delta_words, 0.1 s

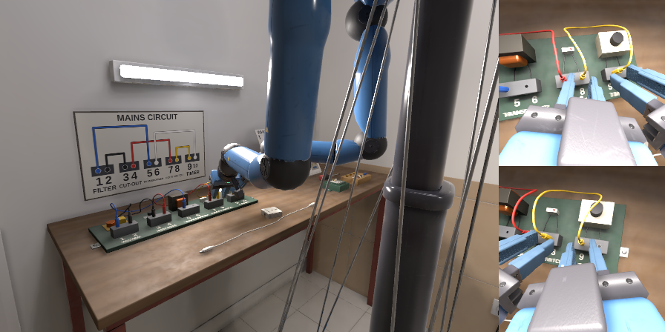R -48 317 1011, -57 76 31, 47 -1 88, 28. L -109 318 954, -28 75 59, 90 0 43, 28. Base. Camera 384, 0 22 98, 100 -1 0

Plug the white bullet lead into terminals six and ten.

R right 21 up 8 near 8 ccw 1 tipright 3 L right 7 up 9 near 21 tipnear 2 cw 1 tipleft 1 B500500500
